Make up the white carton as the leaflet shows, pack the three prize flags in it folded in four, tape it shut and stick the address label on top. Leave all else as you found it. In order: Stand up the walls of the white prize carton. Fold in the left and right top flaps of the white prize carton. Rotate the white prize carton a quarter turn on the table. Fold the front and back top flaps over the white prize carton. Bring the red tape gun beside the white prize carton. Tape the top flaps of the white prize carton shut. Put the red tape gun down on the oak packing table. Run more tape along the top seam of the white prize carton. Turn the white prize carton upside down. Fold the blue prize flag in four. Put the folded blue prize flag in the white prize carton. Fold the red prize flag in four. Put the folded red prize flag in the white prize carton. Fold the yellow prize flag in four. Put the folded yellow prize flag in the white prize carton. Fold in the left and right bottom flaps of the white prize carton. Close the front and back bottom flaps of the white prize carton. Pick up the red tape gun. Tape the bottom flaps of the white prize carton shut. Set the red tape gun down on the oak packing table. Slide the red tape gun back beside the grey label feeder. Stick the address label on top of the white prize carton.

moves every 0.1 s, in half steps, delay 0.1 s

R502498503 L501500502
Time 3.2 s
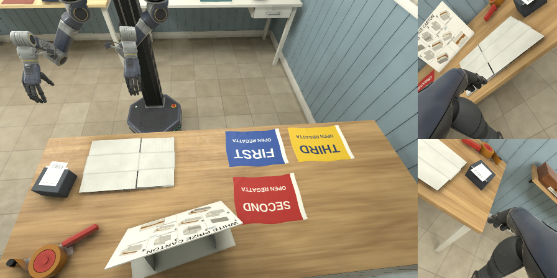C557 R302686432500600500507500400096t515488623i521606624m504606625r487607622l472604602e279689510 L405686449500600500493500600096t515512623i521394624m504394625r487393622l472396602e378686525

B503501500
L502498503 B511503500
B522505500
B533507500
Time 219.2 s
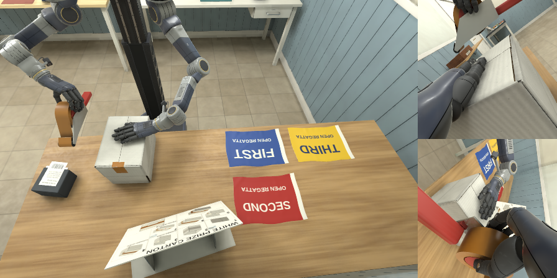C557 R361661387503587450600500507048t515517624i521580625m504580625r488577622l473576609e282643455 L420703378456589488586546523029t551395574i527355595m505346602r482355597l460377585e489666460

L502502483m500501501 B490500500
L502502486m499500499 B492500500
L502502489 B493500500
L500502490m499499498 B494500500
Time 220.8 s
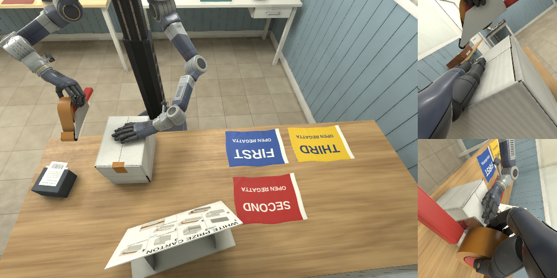C557 R361661393503587450600500507048t515517624i521580625m504580625r488577622l472576610e281643462 L420703378456589488586546523029t551395574i527356596m504346601r482355597l460377585e486664461

R501532504 L500498503i499501501
R501568504l501500500
R501580502
R500578503500498500500e511538524
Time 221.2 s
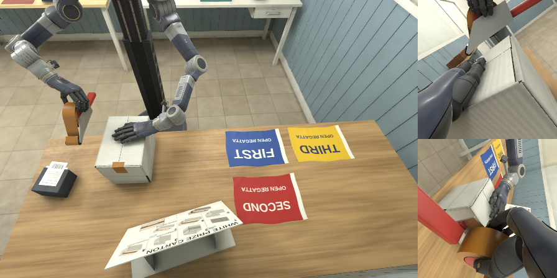C557 R361672393503587451600500506048t515517624i521580625m504580625r488577622l472576610e282648465 L420703378456589488586546523028t551395574i527357597m504346602r482355597l460377585e486664461

R501578504e510534523 Li500500501
R501578504l500501500e513536523
R501578504e517536522
R500576503e519534521 L501500502i500501500
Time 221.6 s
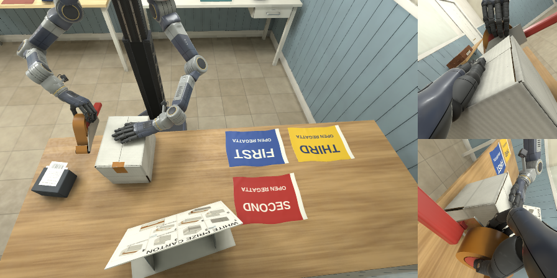C557 R361690393504587451600500507048t515517624i521580625m504580625r488577622l473577610e285657470 L420703378456589488586546523028t551395574i527356597m504347602r482355597l460377585e486664461

R501578504e519532518 Li500503503
R501578504498498501500 Li500501501
R501576502 Li500500499
R502572503
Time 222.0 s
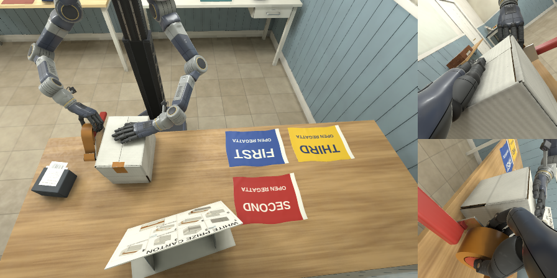C557 R361708393504587451600501508048t515517624i521580625m504580625r488577622l473577610e289665475 L420703378456589487586546523028t551395574i527357597m504347602r482355597l460377585e486664461

R501554504
R500530503
R500516503 Li500500501
R500510503
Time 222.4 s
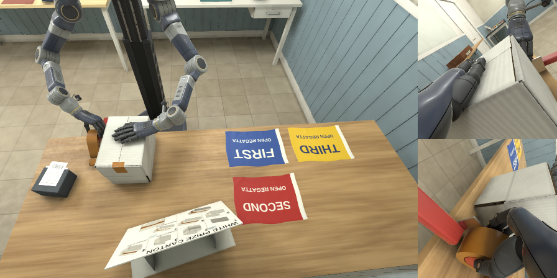C557 R361720393504587451600501508048t515517624i521580625m504580625r488577622l473577610e293669478 L420703378456589487586546523028t551395574i527357596m504347602r482355597l460377585e486664461

R500506503
R502502503
R502502503
hold
Lt500500501
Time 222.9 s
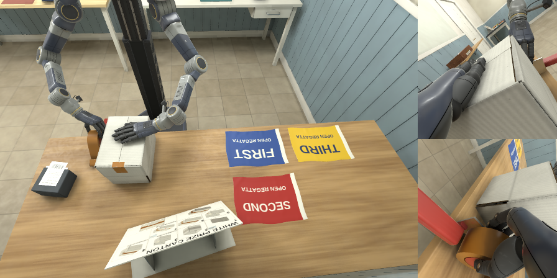C557 R361721393504587450600500508048t514517624i521579625m504580625r488577622l473577610e294670478 L420703378456589487586546523028t551395574i527356597m504347602r482355597l460377585e486663461

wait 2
R501502502t500520496i500489499m500493499r500497500
Rt501500500i500499500m500499500r500499500 Lt500501500
Rt500499500i500502500m500502500r500502500l500502500
Rt500498500i500503500m500503500r500503500l500503500 Lt502501500
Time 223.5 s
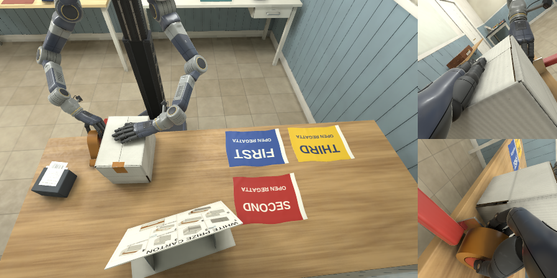C557 R361721393504587450600500508050t515515624i521580625m504580625r487577622l473577610e294670478 L420703378456589487586546523029t551395575i527356597m504347602r482355597l460377585e486664461

Rt499498500i500504500m500504500r500505500l500504500 Lt502500500
Rt500491499i500507500m500508500r500508500l500508500
Rt500483499i500514500m500514500r500514500l500514497 Lt499500499
Rt501488500i500510500m500509500r500511500l500511498 Lt499500499
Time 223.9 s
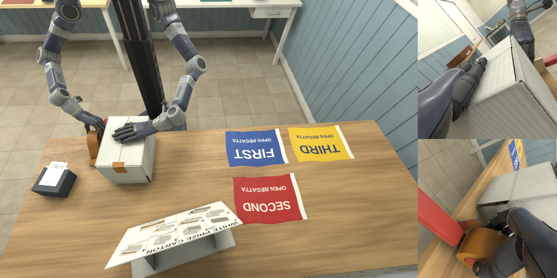C557 R361721393504587450600501508060t514511624i521585625m504585625r487583622l472583610e294670478 L420703378456589488586546523029t553396575i527356597m504347602r482355597l460377585e486663461

Rt500495500i500503500m500503500
Rt500501500 Lt499499500
hold
Rt500501500m500499500 Lt498499500
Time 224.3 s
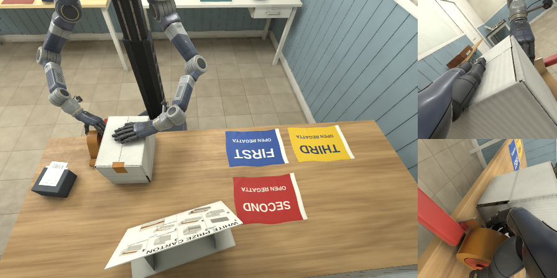C557 R361721393504587450600501508079t515500624i521593626m504594626r487593622l472594607e294670478 L420703378456589488586546523029t552395574i527356597m505347602r482355597l460377585e486663461

Lt499500500
R500498503502500499500 Lt501501500
Lt501500500
Lt499500500
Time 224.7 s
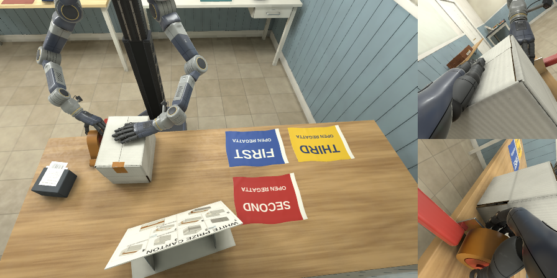C557 R361721393504587451600500508078t515500624i521593626m504593626r487593622l472594607e294670478 L420703378456589487586546523028t550395574i527356597m504347602r482355597l460377585e486664461

R501496504t500497501i500503500m500503500r500503500l500503499
R500480523 Lt500501500
R497464542t500498500e479490529 Lt502501500
R496462554502498499500
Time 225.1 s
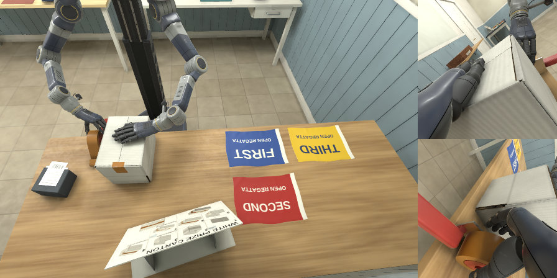C557 R361718396504587451600500508083t515497625i521595626m504596626r487596622l472597606e293670480 L420703378456589488586546523028t549395574i527356597m505347602r482355597l460377585e486664461

R496472554505498496500
R494488545512496489500 L500500503
R495504536517492482500
R495516529519492478500
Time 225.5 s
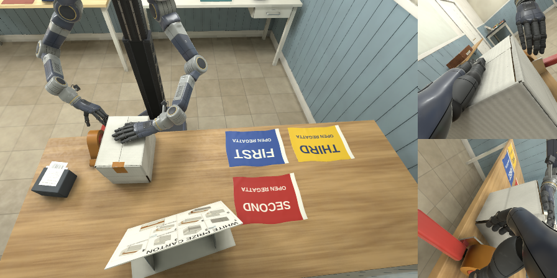C557 R360714407511589456599493511083t515498624i521595626m504596626r487596622l472597606e289669488 L420703378456589488586546523029t551395574i527356597m504347602r482355597l460377585e486663461

R496520528519492478500
R496520528519492478500
R495520529519492478500
R493522528520492480500
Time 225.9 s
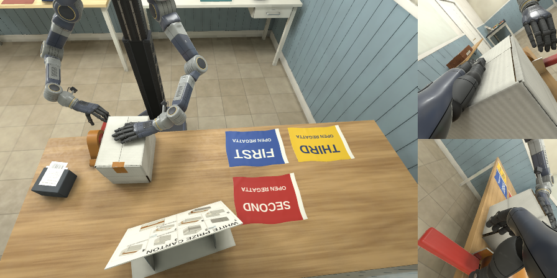C557 R360719414531591472595472515083t515498624i521595626m504596626r487596622l472597606e292672492 L420703378456589488586546523029t551395574i527356597m504347602r482355597l460377585e486663461

R496522528520492480500
R496522528517492479500
R495522526515494481500
R498514517512496489500
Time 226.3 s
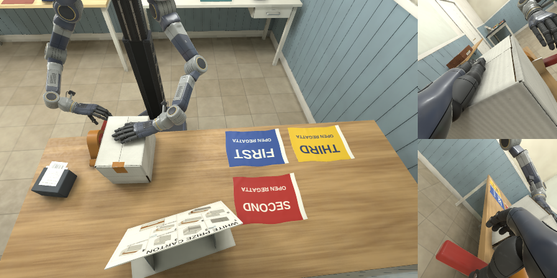C557 R359723420545588485589457516083t515498624i521595626m504596626r487596622l472597606e295674492 L420703378456589488586546523029t551395574i527356597m504347602r482355597l460377585e486663461

R500504507e496496491
hold
hold
hold
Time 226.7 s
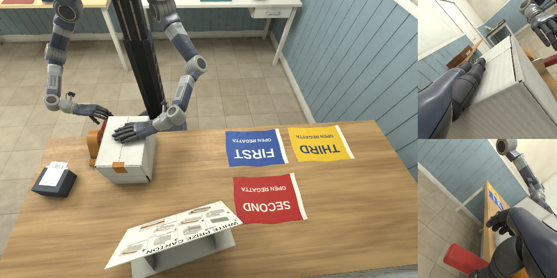C557 R359724422548587489588454515083t515498624i521595626m504596626r487596622l472597606e295674491 L420703378456589488586546523029t551395574i527356597m504347602r482355597l460377585e486664461

hold
Rt505503501i500503499m500501500
Rt532521500i501513496m500510500r500504499
Rt554548487i504532485m500526497r499515497l498505498
Rt551572468i505541476m500539490r497534488l493515491
Rt516579454i504528481m500543478r496539480l490521484
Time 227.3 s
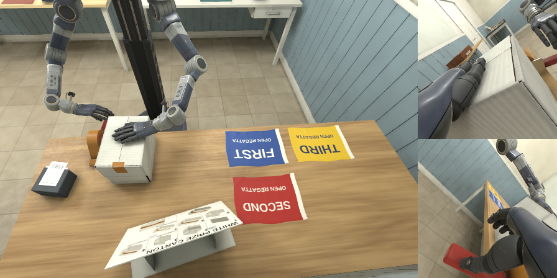C557 R359724421548587489588454515077t548518624i522611620m504608626r487602621l472598606e295674491 L420703378456589488586546523029t551395574i527356597m504347602r482355597l460377585e486664461

Rt486561462i502513489m500529480r496529481l491520482
Ri501504495l495511489
Rt490510494i500499500m501504497l497505494
Rt497501500i499483510m501491508r500497502l499501498
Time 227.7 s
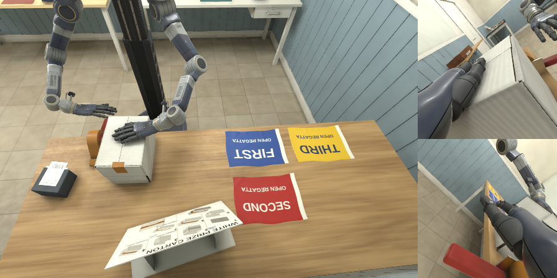C557 R359724421548587489588454515031t562600576i526640601m504651604r483642600l462619590e295674491 L420703378456589488586546523029t551395574i527356597m504347602r482355597l460377585e486664461

Rt502497502i498460513m501466517r502479513l501492505
Rt505495504i497452504m500445511r503456513l504474510
Rt505494504i498461494m500450499r503450502l506458504
Ri499482494m500471494r502460493l505461495 Lt501500501
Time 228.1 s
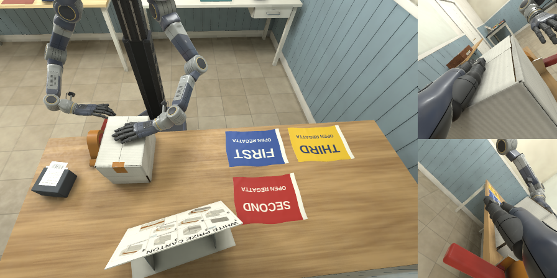C557 R359724421548587489588454515000t562598578i523593611m505605619r485608614l464600599e295674491 L420703378456589488586546523029t551395574i527356597m504347602r482355597l460377585e486664461

Ri500493496
Rt501500500m500494497 Lt499500500
Rt501500500l501498498
R502508503499496498500
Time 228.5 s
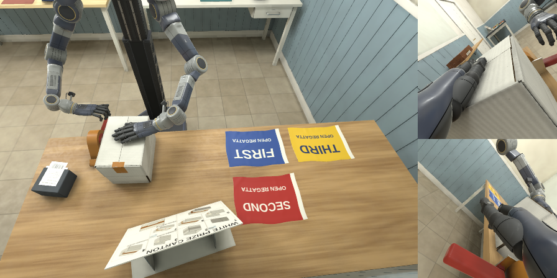C557 R359724421548587489588454515000t564596580i523581605m505586613r486579606l468569592e295674491 L420703378456589487586546523029t552395575i527356597m504347602r482355597l460377585e486664461

R506528505499488496500
R509542506500484493500
R511546504500482493500 Lt501500500
R511546504501482494500
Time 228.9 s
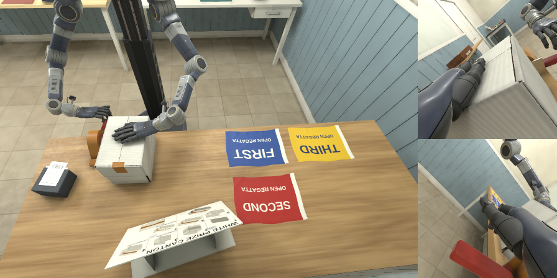C557 R361730422551586492585451522000t564596580i523581605m505584611r486579606l469568591e297675487 L420703378456589488586546523028t550395574i527356597m504347602r482355597l460377585e486664461

R509546506501482494500
R506540505499488496500
R502530503499494498500
R501524502e508498481
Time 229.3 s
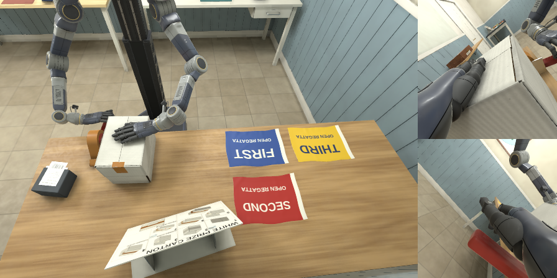C557 R363740423556583499579448532000t564596580i523581605m505584611r486579606l469568591e302676478 L420703378456589487586546523028t551395574i527356597m504347602r482355597l460377585e486664461

R500522503e506498485
R500522503e507500487
R500522500
R497522500
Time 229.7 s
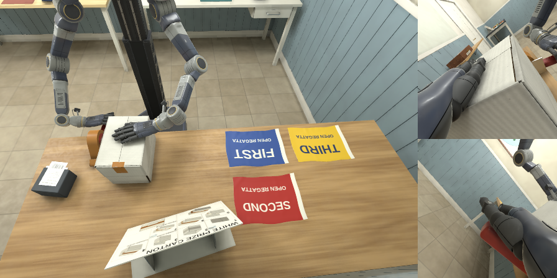C557 R363745423556583499579447533000t564596580i523581605m505584611r486579606l469568591e304676474 L420703378456589487586546523028t551395574i527356597m504347602r482355597l460377585e486664461

R494520502
R494512502
hold
hold
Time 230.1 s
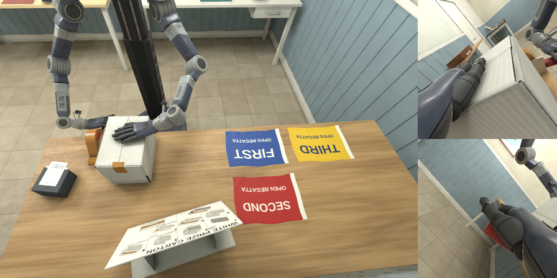C557 R362749423556583499579447532000t564596580i523581605m505584611r486579606l469568591e306677472 L420703378456589487586546523028t551395574i527356597m504347602r482355597l460377585e486664461

hold
Ri499487493m500486492r501486492l501490493
hold
Ri500488492m500487491r501487492l501493496
R498500501i500497498m500497498r500497498l500498498
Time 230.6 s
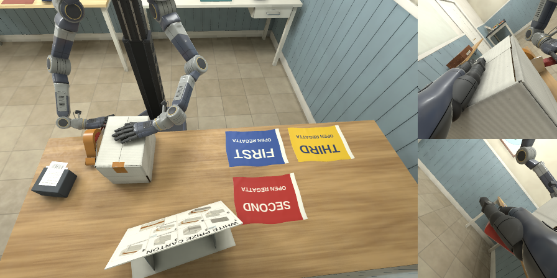C557 R362750423555583499579448533000t565596580i522569599m505571604r487566598l469560585e306677472 L420703378456589487586546523028t551395574i527356597m504347602r482355597l460377585e486664461

Ri500497498m500497497r500497498l500498498
Ri500496497m500496497r500497497l500498498
R501500502r500496497l501497498
Ri500496496m500496496r500496497l501498498 Li501501500
